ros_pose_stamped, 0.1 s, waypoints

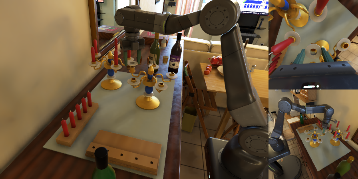R 599 -254 213, -4 1 -100, -81 -58 3, 57. Base. Camera 408 521 563, 18 -82 -54, -97 -25 4
pose: {position: {x: 0.5994, y: -0.2536, z: 0.2131}, orientation: {x: 0.888, y: -0.459, z: -0.018, w: 0.005}}
gripper: {position: 0.0569}
base: {forward: 0.0000, left: 0.0000, turn_left: 0.000}

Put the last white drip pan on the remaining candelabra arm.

pose: {position: {x: 0.5984, y: -0.2529, z: 0.2049}, orientation: {x: 0.886, y: -0.464, z: -0.017, w: 0.005}}
gripper: {position: 0.0537}
base: {forward: -0.0001, left: -0.0003, turn_left: 0.000}
